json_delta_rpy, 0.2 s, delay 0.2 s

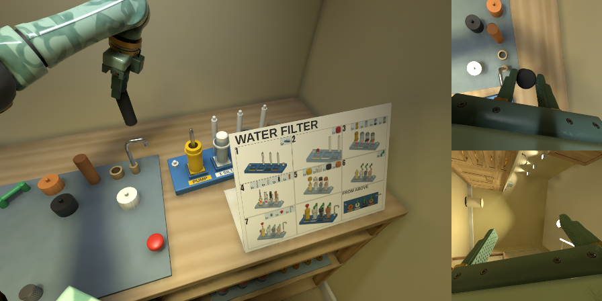R -190 -203 744, -79 54 29, 0 -47 88, 110. L 532 468 1125, -11 40 -91, 97 26 0, 33. Base. Camera 127 27 1425, 67 23 -71, 33 -94 0

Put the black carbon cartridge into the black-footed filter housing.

{"left": {"position": {"x": 19.9, "y": -51.5, "z": 11.7}, "rotation": {"roll": 0.0, "pitch": 0.2, "yaw": -7.9}, "grip": 0.22}}
